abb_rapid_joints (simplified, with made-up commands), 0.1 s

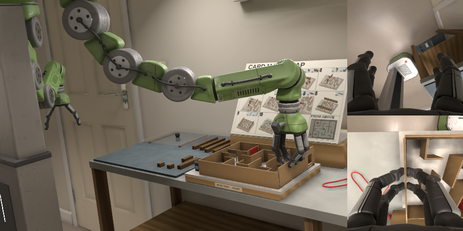R joints 55 34 21 41 140 119 -6, 405 -651 86, 0 1 -100, -2 100 1, 0, tips 18 -6 146, 18 7 146, -18 7 146, -18 -6 146. L joints 46 -24 70 66 120 147 -139, 341 466 138, 0 0 -100, 83 -55 0, 126, tips 18 74 147, 18 -74 147, -18 -74 147, -18 74 147. Torso joints 784. Base. Camera -624 -1189 462, 71 68 -18, 68 -73 -10
T_ROB_R: MoveAbsJ [54.6,33.8,21.1,41.0,140.2,118.9,-5.9], v10, fine, tool0;
T_ROB_R: g_MoveTo 0.0;
T_ROB_R: Set_thumb [18.5,-5.8,145.5];
T_ROB_R: Set_index [18.4,7.1,146.0];
T_ROB_R: Set_middle [-18.4,7.3,145.5];
T_ROB_R: Set_ring [-18.4,-5.8,145.9];
T_ROB_L: MoveAbsJ [46.0,-24.0,70.3,66.2,120.3,147.3,-139.3], v10, fine, tool0;
T_ROB_L: g_MoveTo 126.1;
T_ROB_L: Set_thumb [18.4,74.0,146.6];
T_ROB_L: Set_index [18.4,-74.1,146.5];
T_ROB_L: Set_middle [-18.4,-74.1,146.5];
T_ROB_L: Set_ring [-18.4,74.1,146.5];
Set_torso [783.8];
Set_base [0.0,0.0,0.0];

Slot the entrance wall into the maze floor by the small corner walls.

T_ROB_R: MoveAbsJ [54.5,33.3,21.2,41.4,140.3,118.8,-5.3], v30, fine, tool0;
T_ROB_R: Set_thumb [18.5,22.3,126.6];
T_ROB_R: Set_index [18.4,-33.8,113.2];
T_ROB_R: Set_middle [-18.4,-32.7,116.5];
T_ROB_R: Set_ring [-18.4,34.1,115.2];
